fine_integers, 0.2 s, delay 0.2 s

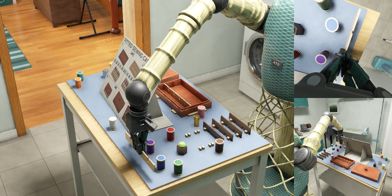R 943 -9 79, 1 -1 -100, 99 -14 1, 3. Base. Camera 1631 1027 1032, -49 -70 -51, -81 59 -3
94320,-931,7932,23607,20484,15,307,0,0,0

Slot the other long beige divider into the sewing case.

88181,719,12007,23744,20419,-91,0,-2,0,-1
